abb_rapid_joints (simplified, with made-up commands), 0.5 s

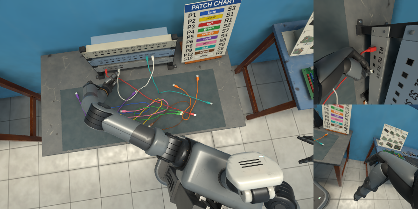R joints -52 50 53 138 97 -70 -3, 310 -419 224, -7 29 -95, 98 18 -2, 96, tips 17 -13 122, 29 106 123, 6 107 125, -18 107 121. L joints 3 107 -72 75 -123 -43 21, 370 659 108, 96 -29 -2, -9 -36 93, 0, tips 18 -39 123, 24 -51 123, 6 -60 126, -14 -43 56. Torso joints 678. Base. Camera 62 264 1196, 20 8 -98, 37 -93 0
T_ROB_R: MoveAbsJ [-52.5,50.4,52.6,138.2,96.8,-69.5,-3.5], v10, fine, tool0;
T_ROB_R: g_MoveTo 96.0;
T_ROB_R: Set_thumb [16.9,-12.8,121.9];
T_ROB_R: Set_index [29.1,106.1,123.5];
T_ROB_R: Set_middle [5.6,107.1,124.6];
T_ROB_R: Set_ring [-18.0,106.9,121.0];
T_ROB_L: MoveAbsJ [3.5,106.6,-72.4,75.5,-123.3,-42.9,20.9], v10, fine, tool0;
T_ROB_L: g_MoveTo 0.0;
T_ROB_L: Set_thumb [17.7,-39.2,123.3];
T_ROB_L: Set_index [23.9,-51.5,123.3];
T_ROB_L: Set_middle [5.6,-59.8,126.1];
T_ROB_L: Set_ring [-13.6,-42.8,56.3];
Set_torso [678.5];
Set_base [0.0,0.0,0.0];

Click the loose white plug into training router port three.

T_ROB_R: Set_thumb [16.8,-12.7,121.9];
T_ROB_R: Set_index [29.1,105.9,123.5];
T_ROB_R: Set_middle [5.6,107.0,124.6];
T_ROB_R: Set_ring [-18.0,106.8,121.1];
T_ROB_L: MoveAbsJ [3.3,108.1,-72.3,78.0,-119.9,-39.1,18.1], v20, fine, tool0;
T_ROB_L: Set_thumb [18.8,-55.2,117.1];
T_ROB_L: Set_index [23.9,-46.7,121.3];
T_ROB_L: Set_middle [5.6,-47.8,120.1];
T_ROB_L: Set_ring [-13.4,-42.5,56.6];
Set_base [0.1,0.0,0.0];
